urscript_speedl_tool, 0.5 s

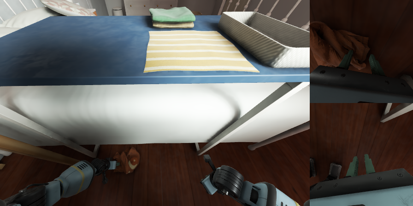R 263 662 21, 1 100 4, 87 -3 49, 20. L -305 901 124, 13 97 20, -99 14 0, 50. Base. Head 0 52. Camera 933, 0 78 62, 100 0 0

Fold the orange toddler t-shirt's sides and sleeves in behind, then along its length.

speedl(in_tool([0.000, 0.000, 0.000, 0.00, 0.00, 0.00]), a=5) # right
rq_move(209) # right
speedl(in_tool([0.003, 0.003, 0.018, 0.00, 0.00, 0.00]), a=5) # left
rq_move(140) # left
set_base([0.000, 0.000, 0.000])
set_head([0.00, 0.00])
